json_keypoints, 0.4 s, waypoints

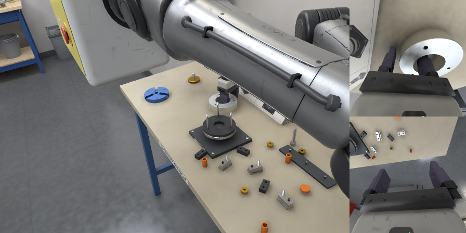R 283 -349 339, 0 0 -100, 0 -100 0, 94. L 494 199 24, 0 0 -100, -97 -25 0, 52. Base. Camera -140 -662 698, 32 75 -58, 88 -46 -11
{"right": {"points": [282.7, -348.4, 458.5, 282.6, -291.5, 338.5, 282.8, -405.5, 338.6]}, "left": {"points": [494.3, 199.1, 144.0, 459.6, 190.1, 24.0, 529.2, 207.9, 24.0]}, "base": [0.0, 0.0, 0.000]}

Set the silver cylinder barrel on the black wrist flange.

{"right": {"points": [282.8, -348.2, 458.5, 282.7, -291.3, 338.5, 282.8, -405.3, 338.6]}, "left": {"points": [494.4, 199.5, 144.3, 479.2, 195.6, 24.2, 510.2, 203.4, 24.3]}, "base": [0.0, -0.1, 0.000]}
